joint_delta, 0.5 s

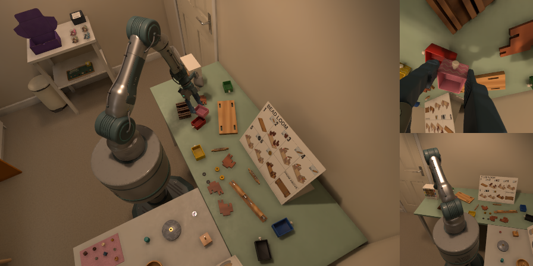R joints -10 48 112 125 -35 -31, 528 -28 89, 4 -46 -89, 100 2 4, 55. Torso joints 264. Base. Camera -147 -691 1164, 39 41 -82, 61 -78 -10

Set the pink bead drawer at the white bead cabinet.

R364512479429542453490 B500500500
